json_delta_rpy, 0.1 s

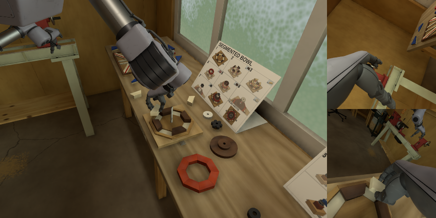R 193 -371 861, 0 0 -100, 5 100 0, 24, tips 15 27 124, 22 66 125, 5 66 125, -12 42 56, -28 39 51. L 399 338 1004, 37 52 -77, -87 -11 -48, 96, tips 15 12 123, 26 -105 124, 5 -106 125, -16 -106 122, -40 -102 103. Base. Camera -474 -651 1461, 72 26 -64, 34 -94 -1

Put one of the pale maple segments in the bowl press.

{"right": {"grip": 0.10, "thumb": {"thumb_x": -0.9, "thumb_y": -0.6, "thumb_z": 0.8}}}
